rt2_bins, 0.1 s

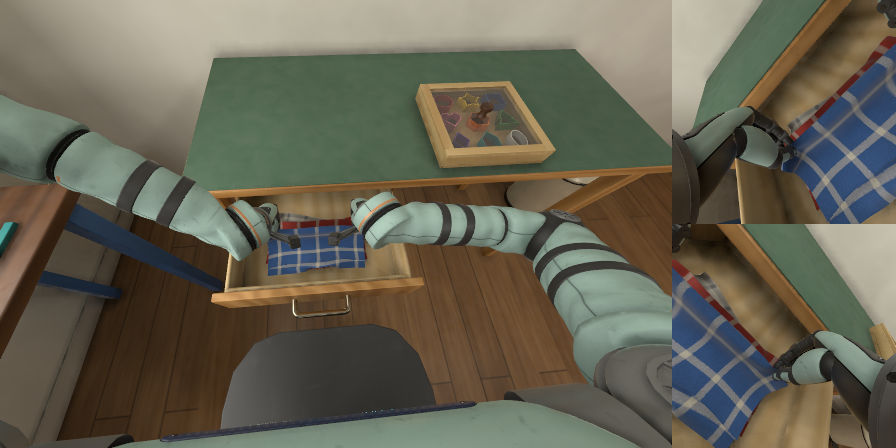R 429 -88 750, -8 0 -100, 100 0 -8, 0, tips 12 39 104, 17 50 105, 4 48 105. L 430 106 749, -8 0 -100, -100 0 8, 0, tips 14 -37 103, 17 -50 105, 3 -45 105. Base. Head -5 50. Camera 187 -7 1254, 44 -6 -89, -9 -100 2

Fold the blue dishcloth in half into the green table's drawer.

0 129 128 127 128 126 128 255 128 128 128 128 128 128 128 128 128 130 128 127 130 125 128 255 128 128 128 128 128 128 128 128 128 128 128 128 128 128
